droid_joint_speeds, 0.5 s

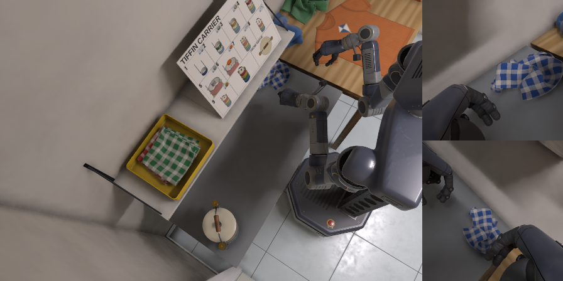R joints 19 8 27 115 41 -104 -50, 388 -306 165, 9 15 -98, 91 38 14, 30, tips 15 25 125, 24 69 126, 7 69 125, -10 40 66, -22 39 60. L joints -21 16 -34 95 -22 -75 55, 436 -90 110, 13 -14 -98, -99 4 -13, 30, tips 15 -24 125, 23 -69 126, 6 -69 126, -10 -40 66, -21 -39 60. Torso joints 655. Base. Camera 205 588 1484, 29 -21 -93, -82 -56 -13

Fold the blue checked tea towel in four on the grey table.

[0.00, 0.00, 0.00, 0.00, 0.00, 0.00, 0.00, 0.69, 0.000, 0.000, 0.000, 0.000, 0.000, 0.000, 0.000, 0.000, 0.000, 0.000, 0.000, 0.000, 0.000, 0.000, 0.000, -0.14, 0.40, 0.05, -0.64, 0.22, 0.17, 0.11, 0.69, 0.000, 0.000, 0.000, 0.000, 0.000, 0.000, 0.000, 0.000, 0.000, 0.000, 0.000, 0.000, 0.000, 0.000, 0.000, 0.000, 0.000, 0.000, 0.000]
